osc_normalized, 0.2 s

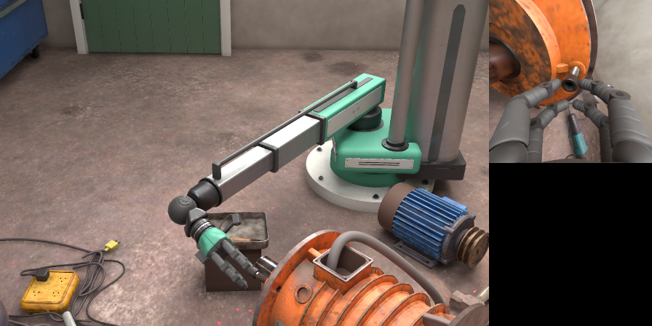R 410 895 272, -70 66 -29, 24 59 77, 25, tips 19 -21 146, 18 20 146, -18 10 143, -18 -10 144. Camera 349 1907 1184, 6 -86 -51, -100 -6 -1

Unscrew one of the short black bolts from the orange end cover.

[-0.020, -0.032, -0.024, -0.463, 0.397, -0.190, 0.64, 0.000, 0.000, 0.000, 0.000, 0.000, 0.000, 0.000, 0.000, 0.000, 0.000, 0.000, 0.000]
